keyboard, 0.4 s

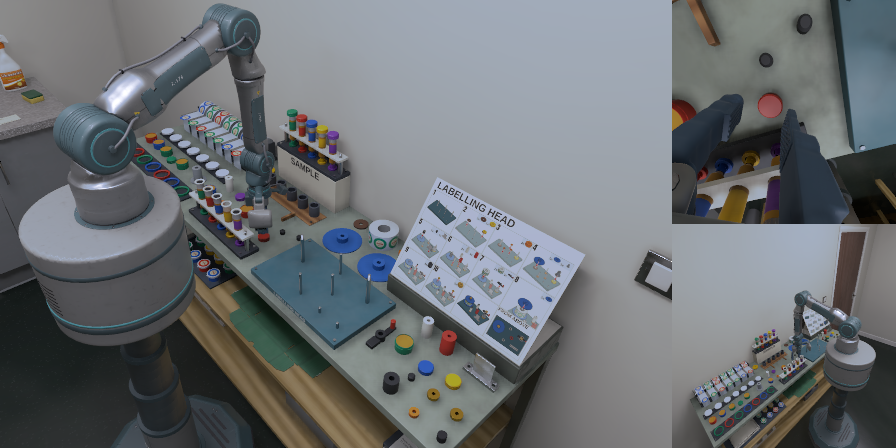R -211 985 1280, 0 100 0, 11 0 -99, 50. Base. Camera 1902, 1 60 80, 100 -2 0

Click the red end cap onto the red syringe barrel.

> f25 w1
